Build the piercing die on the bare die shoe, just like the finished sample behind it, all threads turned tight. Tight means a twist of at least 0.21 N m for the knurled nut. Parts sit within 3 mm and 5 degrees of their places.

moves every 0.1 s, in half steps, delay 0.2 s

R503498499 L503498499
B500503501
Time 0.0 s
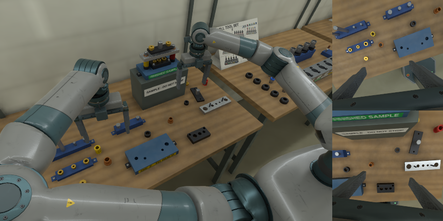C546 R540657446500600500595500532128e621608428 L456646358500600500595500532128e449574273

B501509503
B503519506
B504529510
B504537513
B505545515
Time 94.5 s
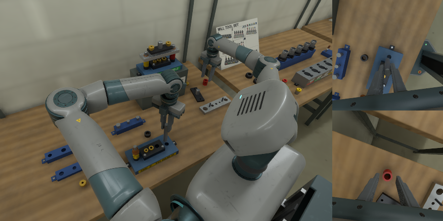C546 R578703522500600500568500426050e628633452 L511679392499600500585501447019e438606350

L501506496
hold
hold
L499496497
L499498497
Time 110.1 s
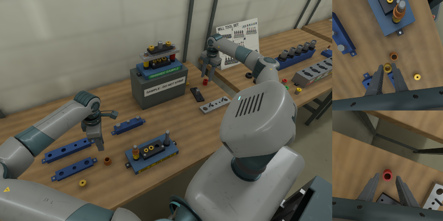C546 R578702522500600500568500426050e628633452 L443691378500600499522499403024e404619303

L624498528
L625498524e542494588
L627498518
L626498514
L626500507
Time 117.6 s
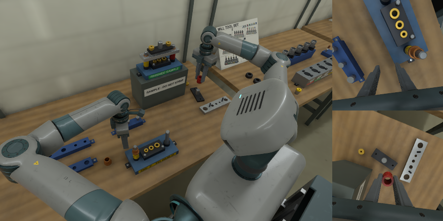C546 R555675477500600501568501426031e634625449 L458700384500600501522501403045e409624315

R440500374 L432518426
R440500374 L455514440
R439498376 L472508459498500499500
R439500376e428490520 L486504478
R437500375 L495502490
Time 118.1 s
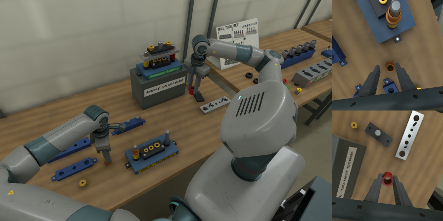C546 R542675451500600501568500426031e625624453 L444704370500600501522501403045e402626297

R438500373
R438498373
R440498374
R440498374
R440500374499500502500e369484499
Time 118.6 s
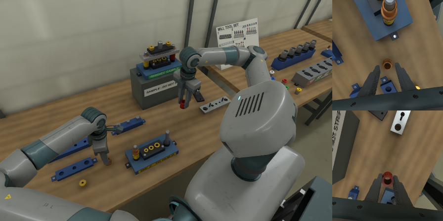C546 R528675424501600501568500426031e604622457 L443704369500600500522500403045e402627296

R441500376
R445500384
R451500396
R464498420 L501498498
R478498446
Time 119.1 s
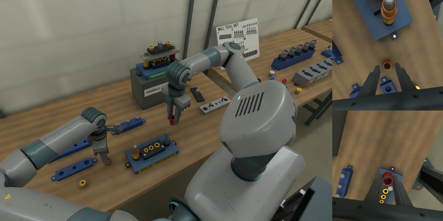C546 R515675399500600501568501426031e576619456 L443704369500600500522500403045e402627296

R491498471
R498498489
hold
hold
hold
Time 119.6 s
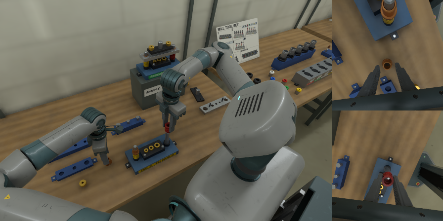C546 R512675392500600500568500426031e568618454 L443704369500600500522500403045e402627296

hold
hold
R502500501 L503498499
L504498501
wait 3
R501506496
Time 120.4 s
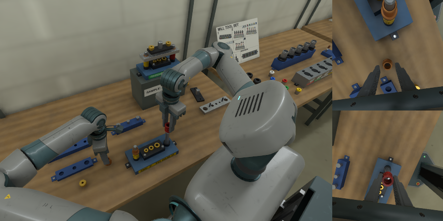C546 R512676392500600500568500426031e568618454 L443704370500600500522500403045e402627296

R499514496
R499520496
R499524497 L501498498
R501536498
R503550499
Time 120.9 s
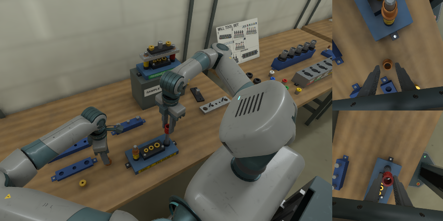C546 R511679392500600500568500426031e567621454 L443704369500600500522500403045e402627296

R503560499
R503564499e502544501 Le499502502
R503564499e503544499
R503562499e506542500
R503548497
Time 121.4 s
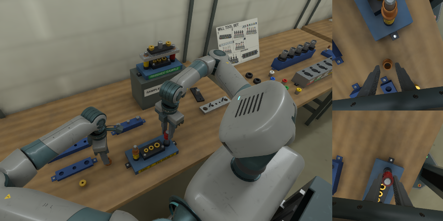C546 R511692392500600500568500426031e568630454 L443704369500600500522500403045e402627296

R503532499
R501514498
R501504498
hold
hold
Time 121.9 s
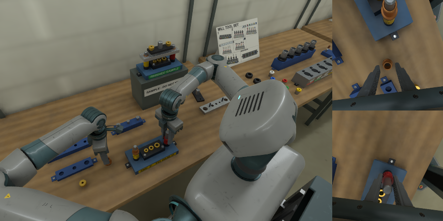C546 R512699392500600500568500426031e568634454 L443704369500600500522500403045e402626296

R501500498500500500510 L503510499499498502500
L503520499
L503530499
L501532498
L501528498
L501520498
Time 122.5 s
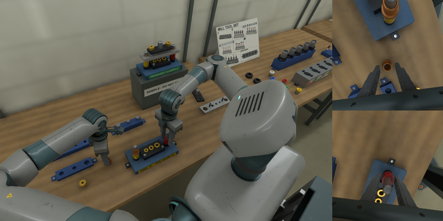C546 R511699392500600500568500426041e568635454 L443708369500600500523500403045e402629297

L503512499
R503498499
hold
L500498500500500500460
L501498498500500500460
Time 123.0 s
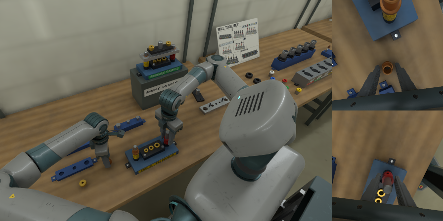C546 R511699392500600500568500426041e568635454 L443712369500600500523500403045e402631297

L501498498500500500460
L503498499500500500490
L503498499500500500490
L503498499500500500490
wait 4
R503486499 L506486502
R503472499 L514470509
